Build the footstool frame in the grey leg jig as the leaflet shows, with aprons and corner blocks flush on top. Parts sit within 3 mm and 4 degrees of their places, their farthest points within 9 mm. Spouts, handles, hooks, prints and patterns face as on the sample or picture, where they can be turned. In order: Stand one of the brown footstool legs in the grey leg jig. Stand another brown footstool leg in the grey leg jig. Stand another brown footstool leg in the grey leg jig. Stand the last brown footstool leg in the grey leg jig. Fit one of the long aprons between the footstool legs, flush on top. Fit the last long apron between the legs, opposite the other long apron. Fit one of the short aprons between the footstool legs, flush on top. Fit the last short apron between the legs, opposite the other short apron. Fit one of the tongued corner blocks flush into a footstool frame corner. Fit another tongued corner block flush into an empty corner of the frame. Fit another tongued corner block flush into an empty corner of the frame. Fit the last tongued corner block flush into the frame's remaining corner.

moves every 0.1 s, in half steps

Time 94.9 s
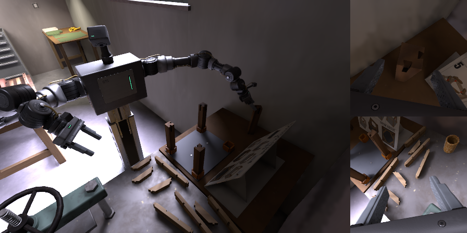C540 R421626359568573499500500400070e318600368 L635690499566575489484500401080e547621549

L542548492
L542548494500500498500
L538542494
L528532496
L522524495
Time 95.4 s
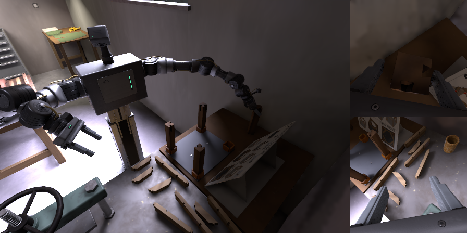C540 R421627358568573499500500400070e318600368 L644701498566574489484500401080e548628536

hold
L504504498
hold
L500500502500500500460
L500500502500500500460
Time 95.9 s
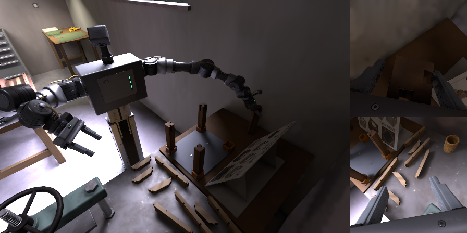C540 R421626359568573500500500400070e318600368 L645702497566574489484500401080e548629533

L500500502500500500460
L500500500500500500460
L500498500500500500460
L500498500500500500460
L498498500500500500490
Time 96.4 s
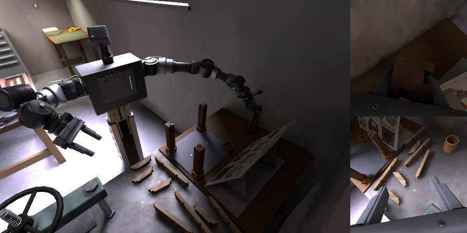C540 R421627358568573500500500400070e318600368 L646702497566574489484500401044e548629533

L498498500500500500490
L498498500500500500490
hold
L500498500
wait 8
L498496500
hold
hold
hold
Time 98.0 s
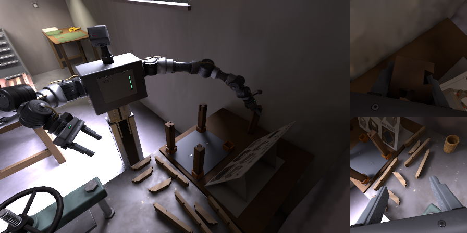C540 R421627359568573500500500400070e318600368 L645702497566574489484500401044e548629534

L496480500
L492462496500502500500
L473446478500510500500
L450448459500518500500
L429454444500526500500
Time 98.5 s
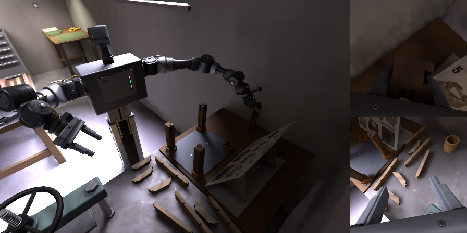C540 R421627359568573500500500400070e318600368 L639693492565574485476501403044e548624540

L419464435498530500500
L414474431500532500500
L412478427500534500500e494482530
L412478425500534502500
L412478427500532502500
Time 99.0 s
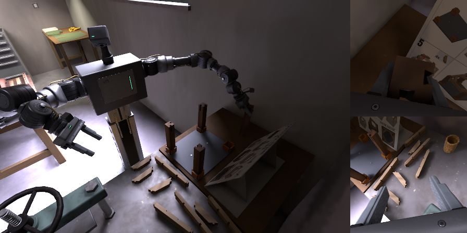C540 R421627359568573500500500400070e318600368 L619687476559574468452500412044e547619549

L410478429500532500500
L410478429498532500500
L410480429498534500500
L414484431500532502500
L419494435500530500500
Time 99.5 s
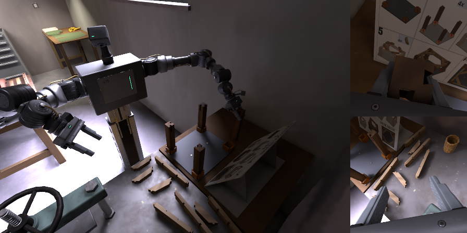C540 R421626359568573500500500400070e318600368 L597682459548574453430500428044e547618550

L431506446500524500500e505498482
L452520463500516500500e503502486
L475526483e503504488
L492522496
hold
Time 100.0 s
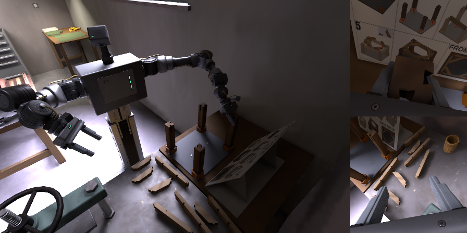C540 R421627358568573500500500400070e318600368 L589687452544574449424500435044e547618547

hold
hold
hold
L498500500
L498504498
L498508498
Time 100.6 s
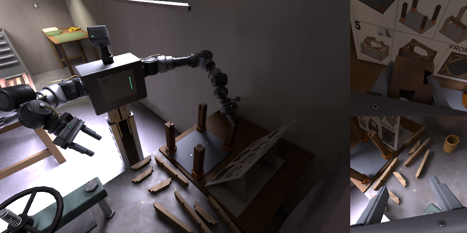C540 R421627358568573500500500400070e318600368 L589687452544574449424500435044e547619547

L500510500
L498510500
L498510500
L498510500
L500510502
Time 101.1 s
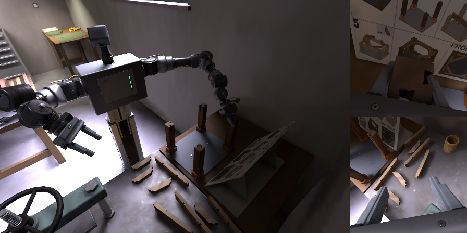C540 R421627358568573500500500400070e318600368 L589690452544574449424500435044e547620546

L500510500
L498510500500500502500
L498510500
L498510502
L498510502
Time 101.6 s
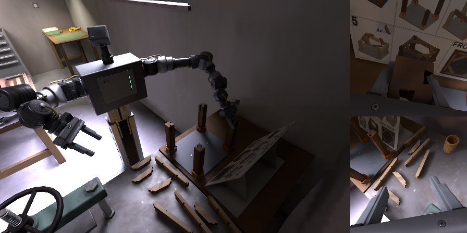C540 R421627358568573500500500400070e318600368 L589693452544574449424500435044e547621546

L498510502
L498512500
L498512500
L498510500
L498508500
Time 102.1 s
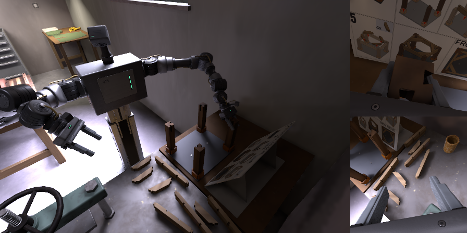C540 R421627358568573500500500400070e318600368 L589696452544574449424500435044e547622545

L498510502
L498510502
L498510502
L498510500
L498508500
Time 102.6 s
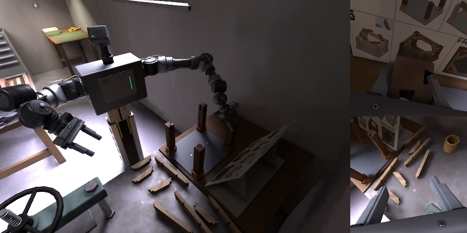C540 R421627359568573500500500400070e318600368 L589699452544574449424500435044e548623545

hold
hold
L498500500500500502524
L498498500
L500496500
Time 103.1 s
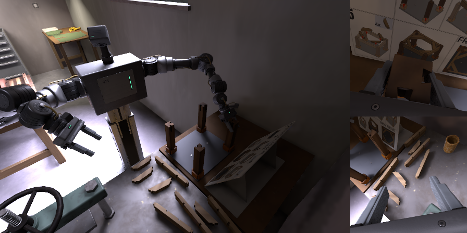C540 R421627359568573500500500400070e318600368 L589699452543574449424500435062e548623545

hold
hold
hold
hold
hold
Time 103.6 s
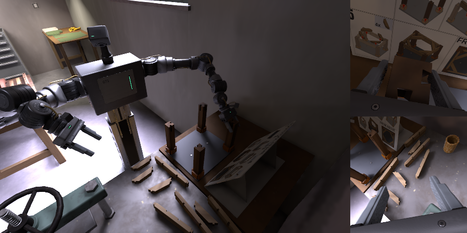C540 R421627358568573500500500400070e318600368 L589699452543574449424500435068e548623545

hold
hold
L500500500
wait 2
L498480502
L496458504500500500489
L494428506
L484414505
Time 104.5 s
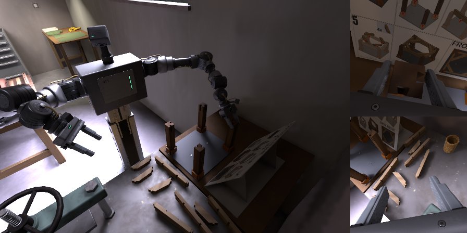C540 R421627358568573500500500400070e318600368 L588689453543574449424500435057e547621547

L458416494502500502500e498462504
L431438484506500504500e501462484
L408470467e504472464
L396502458e507482446
L393522452e508490430
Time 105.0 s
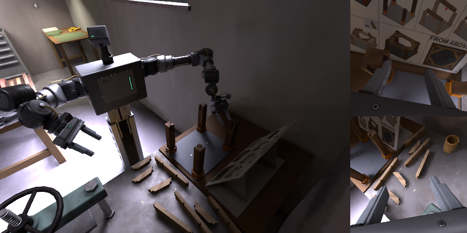C540 R421626358568573500500500400070e318600368 L569680447542576451424500435057e548614543

L391528450502498502500e505492416
L393528452504496502500e502496398
L393528452504494504500e496494384
L393526452504494504500e487488371
L393528452504494504500
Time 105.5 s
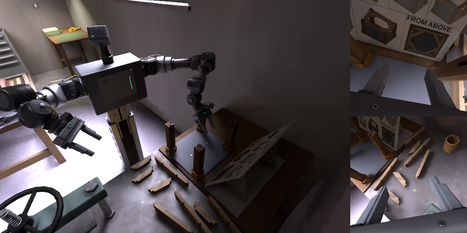C540 R421627359568573500500500400070e318600368 L543687435542578454426500432057e547612518

L393528452506494504500e462476354
L391526452506492506500e444456347
L392526454506492506500e430452350
L392526458506494506500e416458357
L388524460508494506500e409470367
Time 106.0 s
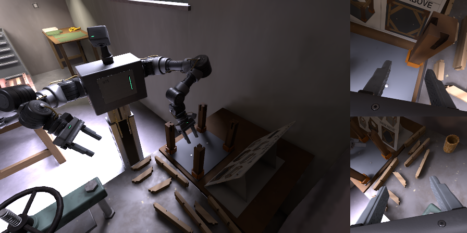C540 R421627358568573500500500400070e318600368 L517693424541582460430500429057e533604483

L386522462506496506500e399470376
L388524466506496506500e394478390
L390530470506498504500
L401550476506500504500
L415574481504500504500
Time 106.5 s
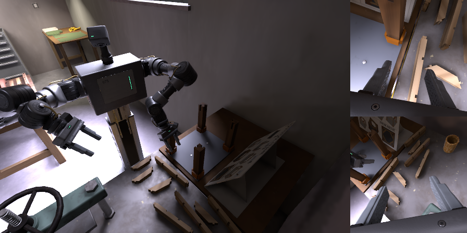C540 R421627358568573500500500400070e318600368 L491702417538585465432501427057e510602457

L427594486504500506500
L438600491
L452596493502502504500
L464586494502502502500
L480568497502502502500
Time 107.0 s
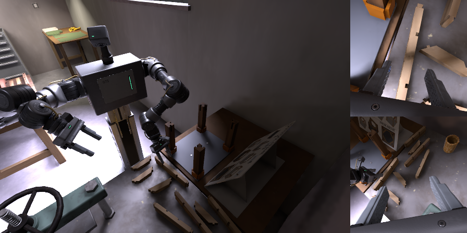C540 R421627358568573500500500400070e318600368 L478725414536587467431501427057e499622448

L492550500
L500526500
hold
L500500502
hold
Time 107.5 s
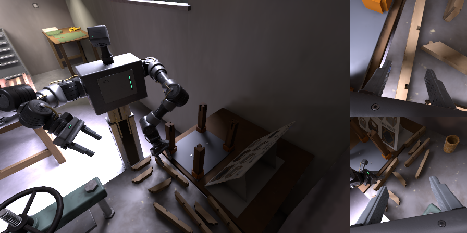C540 R421627358568573500500500400070e318600368 L478730414535587467431500428057e498628447

hold
L506516492
L515534487
L521550481e517548515
L525554477e523562523
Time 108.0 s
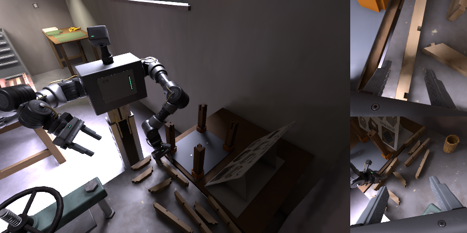C540 R421627358568573500500500400070e318600368 L480736411535588467431500428057e499633449

L525556479
L521552481
L517540485
L511528489e509528513
L506514494
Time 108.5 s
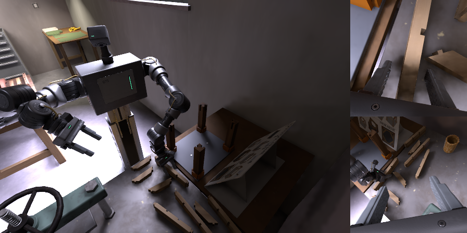C540 R421627358568573500500500400070e318600368 L485747407535588467431501428057e501643452

hold
L500500500
L500500500498500500460
L500500500500500500460
L500500500500500500460
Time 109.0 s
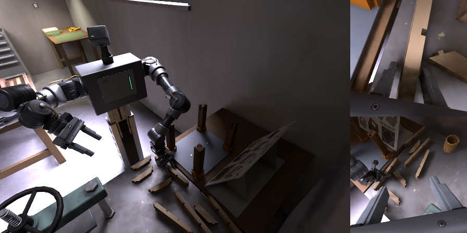C540 R421627358568573500500500400070e318600368 L485747407535587467431500428033e502645453

L500500500500500500460
hold
hold
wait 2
L500480502
L500458500500502500500
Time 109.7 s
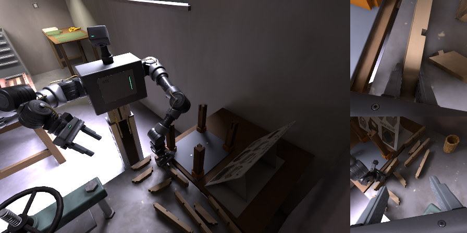C540 R421627358568573500500500400070e318600368 L485746408535587467431500428020e502644453

L506430498500508500500
L514414497500516500500
L524404493500526500500
L533404490500532500500e558410531
L535406488500536500500e560410537
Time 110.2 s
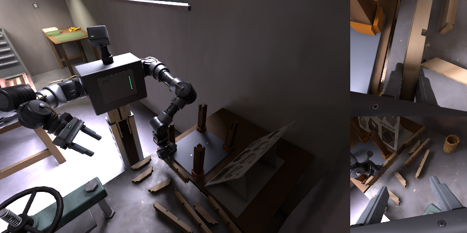C540 R421627358568573500500500400070e318600368 L489726406530587461420500439020e512628456

L529404488500538500500e555414547
L525404489500540500500e553422551
L523402489500540500500e549422557
L525402489500538500500
L525402489500536502500
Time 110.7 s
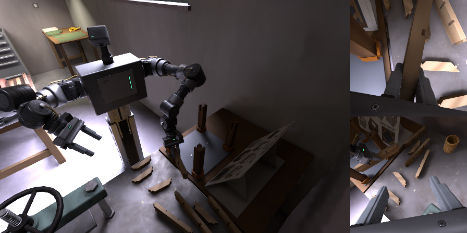C540 R421627358568573500500500400070e318600368 L495703403516587454405500468020e524608469

L527402489500536502500
L531402490500538500500
L541406486500538500500
L551414483500536500500e521456553
L565438476500536500500e516472541
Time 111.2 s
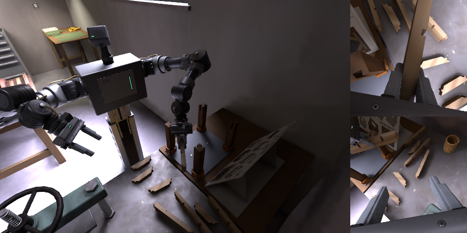C540 R421626359568573500500500400070e318600368 L504680400500588452400500499020e532595483

L580458472500536500500e512488529
L589478477500538500500e513502521
L595482487498538500500
L594486509498538500500
L590484533498536500500
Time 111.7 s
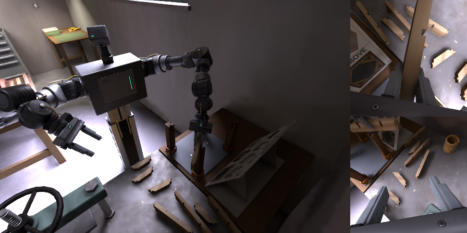C540 R421627358568573500500500400070e318600368 L525673396485587454405499531020e535594489

L579482554498536498500
L570482570500536498500
L562484580500538500500e518496545
L555488585502538500500e518504543
L556496579500538500500e512506531
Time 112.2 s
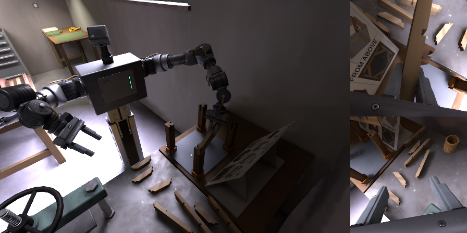C540 R421627359568573500500500400070e318600368 L542670413471587460419500559020e539594500

L558506573500538500500e507510512
L556524565500532500500e506518502
L549536555502522500500e506522498
L532542538502512498500
L517536521
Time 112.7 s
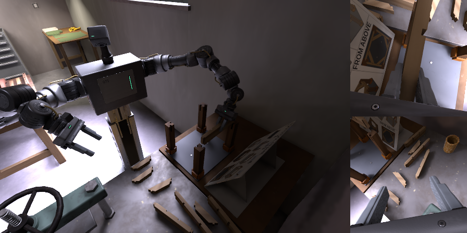C540 R421627358568573500500500400070e318600368 L554675427463587468434500576020e541598502

L504522508
L500508502500500500500
hold
hold
L500500500
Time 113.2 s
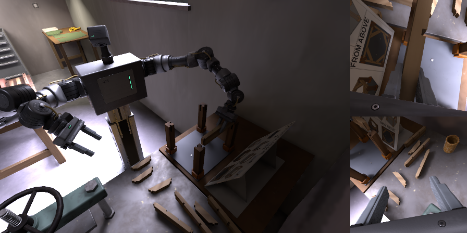C540 R421627358568573500500500400070e318600368 L555678428463587469435500576020e541599502

L500502502
L502506502
L502508502
L500510500
L500512500
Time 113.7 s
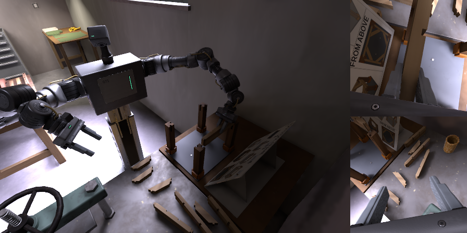C540 R421627358568573500500500400070e318600368 L555680428463587469435500576020e542600502

L500512500
L500512502
L498512502
L498516500
L496520500
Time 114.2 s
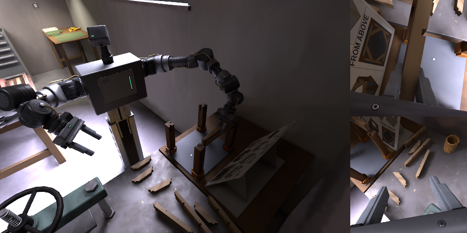C540 R421626359568573499500500400070e318600368 L556681429464587468435501576020e542602502

L496524498
L496522498
L496524498
L494526498
L494524498
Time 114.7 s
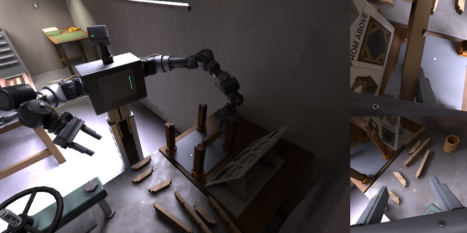C540 R421626359568573499500500400070e318600368 L556684429463587468435501576020e542603502

hold
hold
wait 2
L492518496
L492522494
L490526493
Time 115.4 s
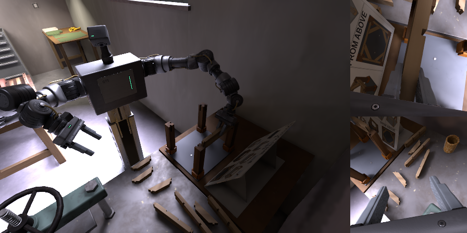C540 R421626359568573499500500400070e318600368 L556686429463587468435500576020e542604502

L490526493502502502500
L492526494
L492524494
L494526496
L494526496
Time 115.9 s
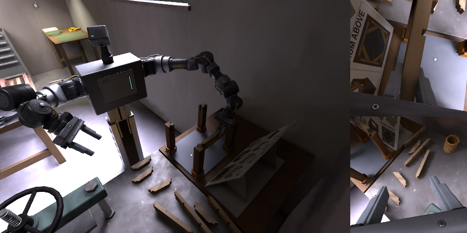C540 R421626359568573499500500400070e318600368 L555689428463587469435500576020e542606500

L498524500
L496524498500500500500
L498522500
L496522498
L498522500
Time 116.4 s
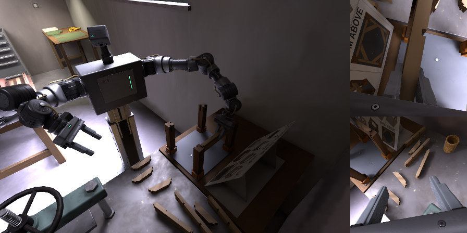C540 R421626359568573499500500400070e318600368 L555692428463587468435500576020e543608500

L500522502
L496524500
L502524504
L502524504502500500500
L500524500
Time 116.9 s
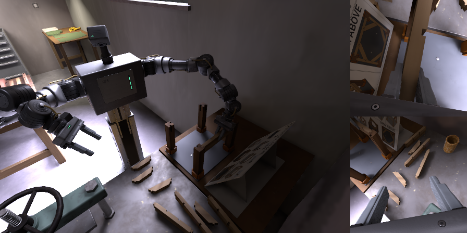C540 R421626359568573499500500400070e318600368 L555694428463587468435500576020e543610500

L500524502
hold
hold
L506518506
L510514509502500498500
L510512509
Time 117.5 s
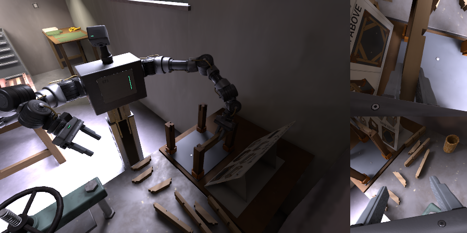C540 R420627359568573499500500400070e318600368 L555694428463587468435500576020e543610500

hold
hold
L506508504
L502504500500500500525
L502502500
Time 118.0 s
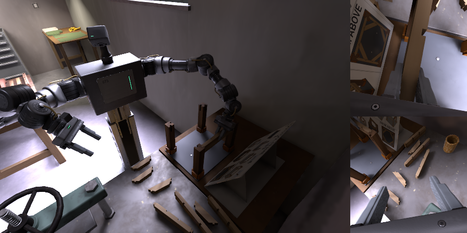C540 R421626358568573500500500400070e318600369 L555694428463587468435500576020e543610501

hold
L500500500
hold
L498498500
hold
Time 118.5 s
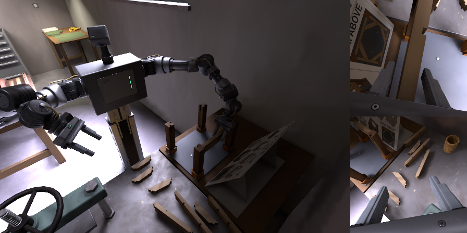C540 R421626359568573500500500400070e319600368 L555694428463587468435500576045e543609501

hold
hold
hold
L502478502
L502456502
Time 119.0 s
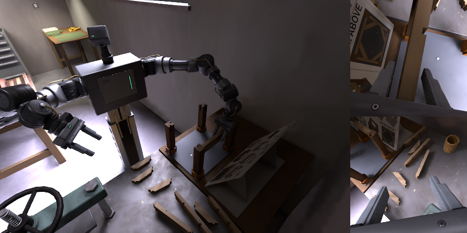C540 R421627358568573500500500400070e318600368 L555693428463587468435500576045e543609501

L498430502498492502500
L490418501498482504500
L480412501496472506500
L472414500494464506500
L464418500492460506500
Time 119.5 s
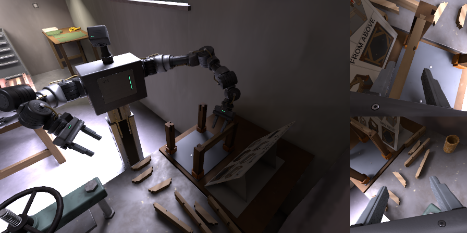C540 R421627358568573500500500400070e318600368 L552675428467585460423500564045e544600513

L460420500492458506500
L456422498492460506500
L454424497492460506500
L452426497492460506500
L454426497492460504500
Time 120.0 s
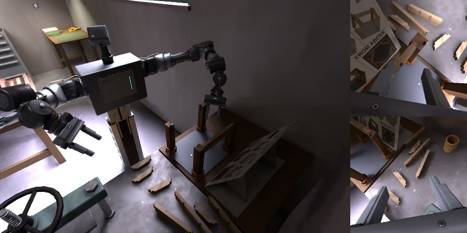C540 R421627358568573500500500400070e318600368 L542655428480581444406500534045e546597529

L454428499492460504500
L454426499490460503500
L454426499490458501500
L454426499490460501500e482450499
L456432500492462500500e480446491
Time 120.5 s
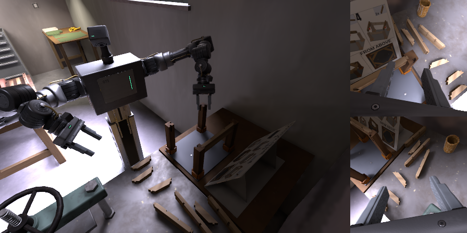C540 R421626359568573500500500400070e318600368 L531638428500575434400500500045e543590533

L462440500494468500500e481448485
L468452500496478500500e483458483
L476462501498488500500
L486478501
L496492500500498500500
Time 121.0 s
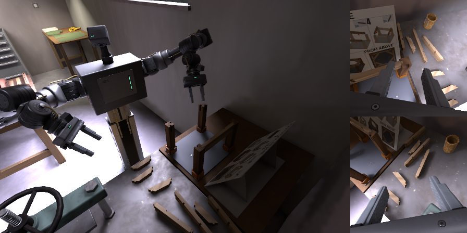C540 R421627358568573500500500400070e318600368 L524627428512573433401500483045e539580531

hold
L500500500
hold
B500500502
B498500510
B495500522
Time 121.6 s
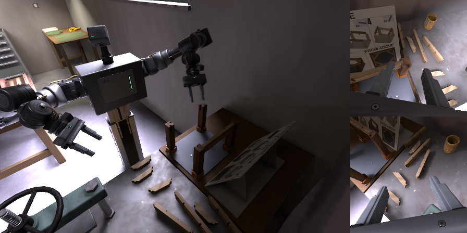C540 R422627359568573500500500400070e319600368 L524626429513573433402500482045e539580532

L502500504 B493500534
R504498506 B491500544
B489499554
L502500504 B487499563
R502500502 B486499570
